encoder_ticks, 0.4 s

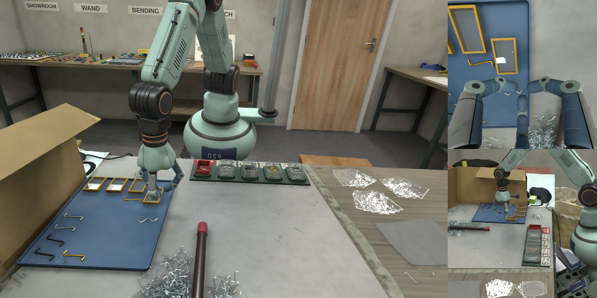R joints 18 25 103 5 42 -79, 442 -146 59, -1 1 -100, 53 85 0, 18, tips 0 -17 133, 15 9 132, -15 9 132. Torso joints 168. Base. Camera 1017 14 488, -89 1 -45, -1 100 4
2248,2333,3222,2106,2526,1150,18,0,-17,133,15,9,132,-15,9,132,168,0,0,2048

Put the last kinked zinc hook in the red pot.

2257,2405,3107,2101,2565,928,18,0,-17,133,15,9,133,-15,9,133,168,0,0,2048
